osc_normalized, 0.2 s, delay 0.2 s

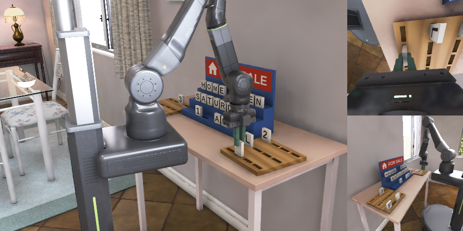R 382 -81 850, 0 0 -100, 99 15 0, 11. Base. Camera -203 -1191 1391, 28 90 -33, 95 -31 -5

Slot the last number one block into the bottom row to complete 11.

[0.006, 0.097, 0.134, 0.000, -0.002, -0.225, 1.00, 0.000, 0.000, 0.000]
